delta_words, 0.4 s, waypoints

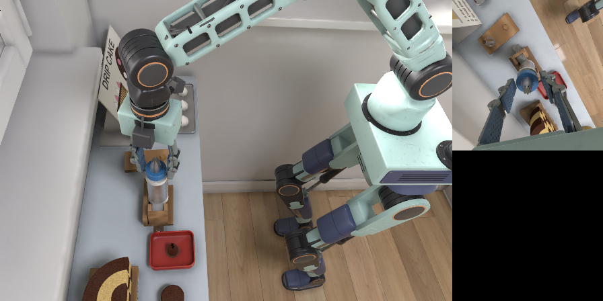R -77 637 418, 1 100 0, 98 0 -21, 53. Camera 816, 9 80 59, 99 -11 0

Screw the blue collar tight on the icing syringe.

R down 1 near 1 ccw 50
